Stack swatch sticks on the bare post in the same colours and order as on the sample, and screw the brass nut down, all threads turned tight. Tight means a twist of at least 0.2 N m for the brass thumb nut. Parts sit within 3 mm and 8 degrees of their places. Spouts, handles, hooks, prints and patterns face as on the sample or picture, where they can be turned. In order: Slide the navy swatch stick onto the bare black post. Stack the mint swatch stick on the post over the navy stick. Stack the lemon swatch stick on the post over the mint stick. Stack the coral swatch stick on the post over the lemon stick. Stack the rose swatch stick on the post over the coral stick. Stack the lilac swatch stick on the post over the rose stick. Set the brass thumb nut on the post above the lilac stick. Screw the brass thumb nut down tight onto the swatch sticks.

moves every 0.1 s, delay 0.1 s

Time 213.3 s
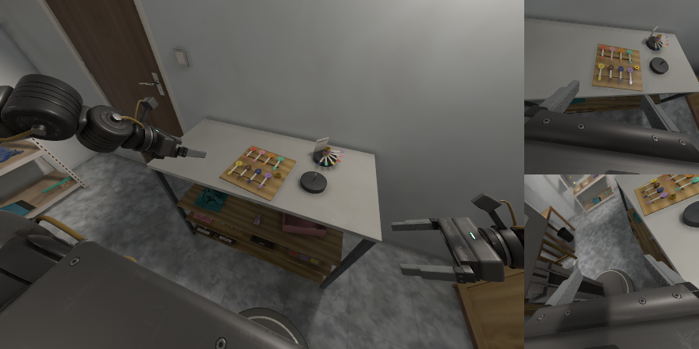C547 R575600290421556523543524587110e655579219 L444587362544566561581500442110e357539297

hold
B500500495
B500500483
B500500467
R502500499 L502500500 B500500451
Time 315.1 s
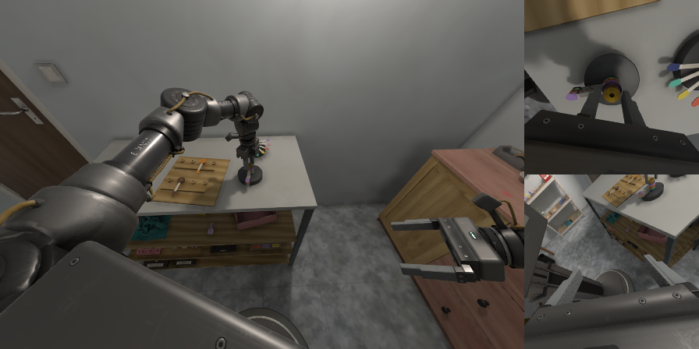C547 R575600290421556523543524587110e655579219 L485643400500600500530500595036e451555352

L499500499500438500500e500501501
L499500499499438500500e501499500
L500499500500438500500e500497500
L501500500500438500500e501502500
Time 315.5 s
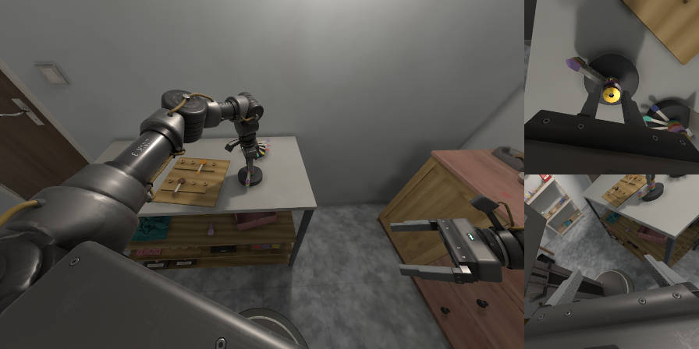C547 R575601290421556523543524587110e655579219 L485643399500600500450500586036e451555352

L500499500500438500500e500500501
L499501500500438500500e501500501
L500500500500438500500
L500500500500441500494
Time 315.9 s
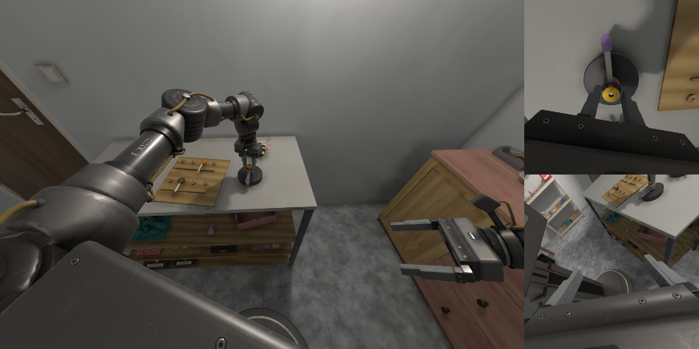C547 R575601290421556523543524587110e655579219 L485643400500600500402500521036e452556352

L500500499500459500500
L500500500500479500494
hold
L500500500500499500494
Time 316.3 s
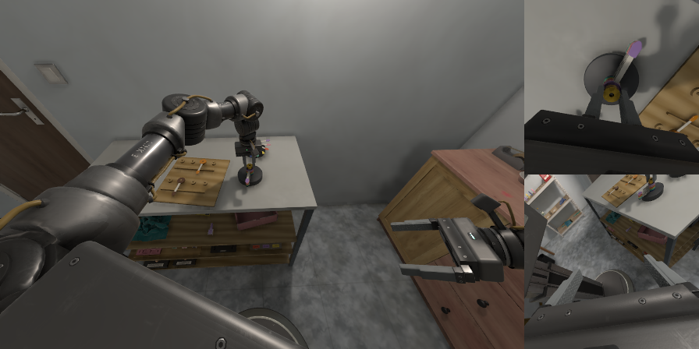C547 R575601290421556523543524587110e655579219 L485643399500600500402500482028e452558352

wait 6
L500501500
hold
hold
L500501500500523500500e499494499
L500501500500546500500
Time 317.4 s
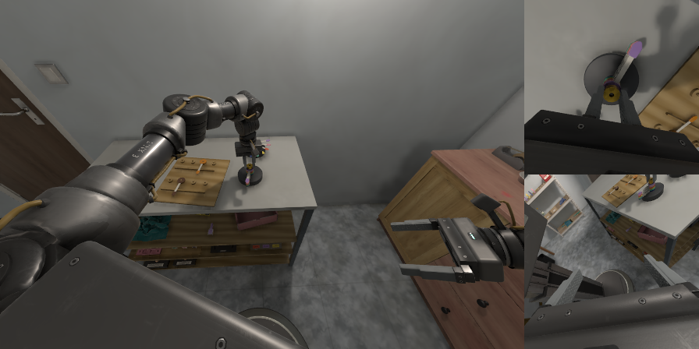C547 R575601290421556523543524587110e655579219 L485643400500600500401500484027e452558352

L500501500500561500500
L500501500500561500500
L500501500500561500500e500487501
L500501500500562500500
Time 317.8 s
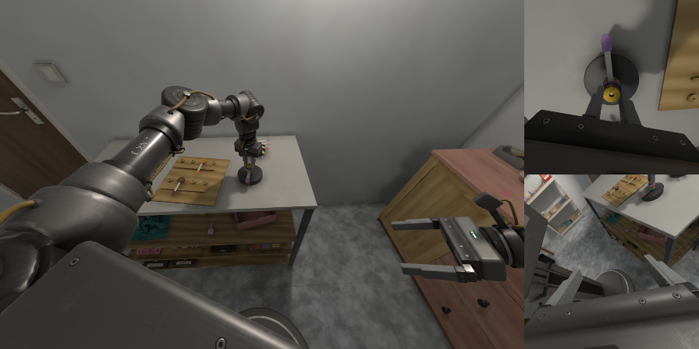C547 R575600290421556523543524587110e655579219 L485642400500600500419500558027e452552352

L500501500500562500500
L500501500500562500500e500496500
L500501500500562500500e499502500
L500501500500562500500
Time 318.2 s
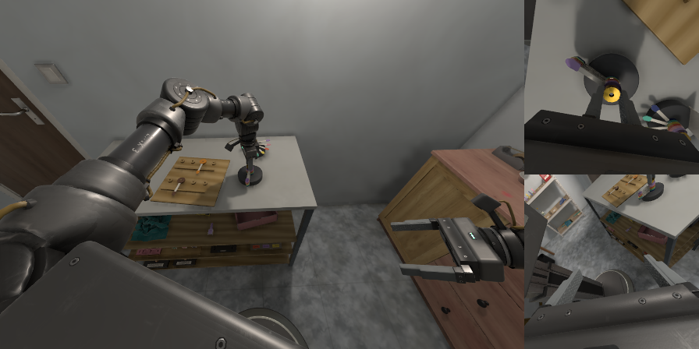C547 R575601290421556523542524587110e655579219 L485643400500600500489500599027e452551352

L500501499500562500500e500501499
L500501499500562500500e501501500
L500501499500562500500e499502500
L500501499500562500500e501502499
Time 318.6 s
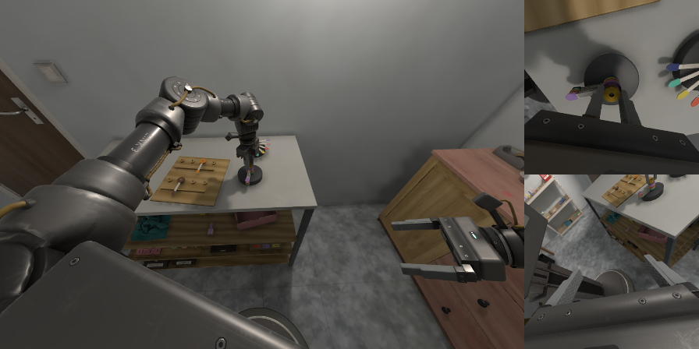C547 R575601290420556523542524587110e655579219 L485644399500600500566500575027e452551352

L500501499500562500500e501502499
R500500500 L500500500500495500500e500499500
Le499499501
hold
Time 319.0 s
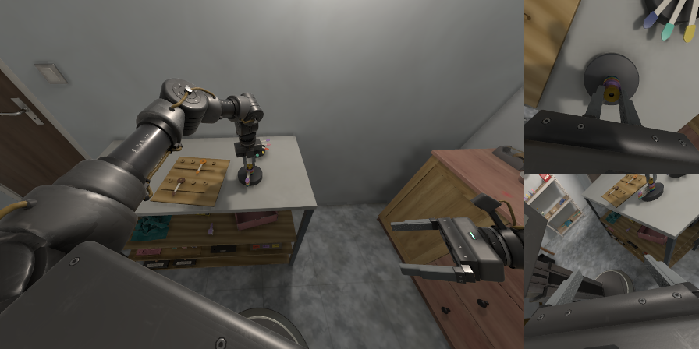C547 R575601290421556523543524587110e655579219 L485644400500600500589500546027e452551352

L500500500500495500504
hold
hold
L500502500500501500500
L500505500500503500500
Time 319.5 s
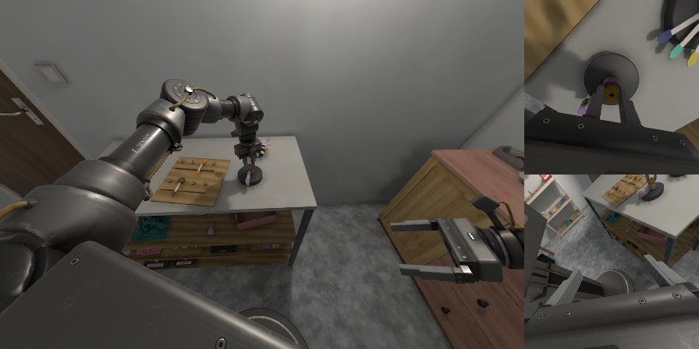C547 R575601290421556523543524587110e655579219 L485643400500600500584500555027e452551352

L500506500500509500500
L500506500500515500500e501505499
L500506500500515500500e499506500
L500506500500511500500
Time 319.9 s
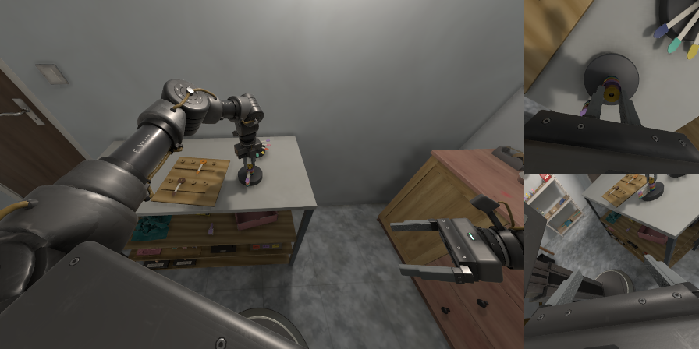C547 R575601290421556523543524587110e655579219 L485643400500600500590500543027e452551352

L500501501500496500500
hold
hold
hold
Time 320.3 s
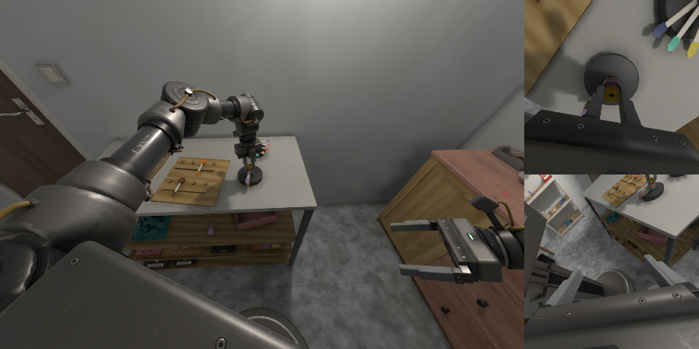C547 R575601290421556523543524587110e655579219 L485643400500600500589500545027e452552352

hold
L500504501500501500500
L500506501500503500500
L500506501500506500500
L500506501500508500500
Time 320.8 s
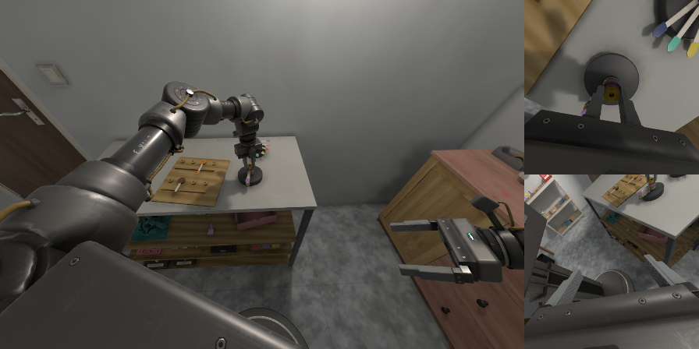C547 R575601290421556523543524587110e655579219 L485644400500600500590500543027e453552352

hold
L500506501499504500500
hold
hold
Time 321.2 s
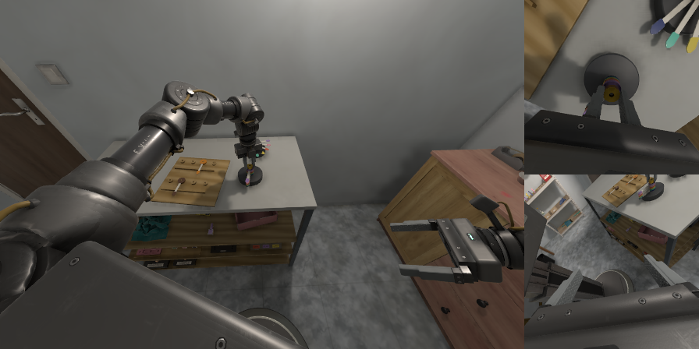C547 R575601290421556523543524587110e655579219 L485644400500600500592500539027e453552352

hold
L500504501500502500518
L500503501500502500522
L500502501
hold
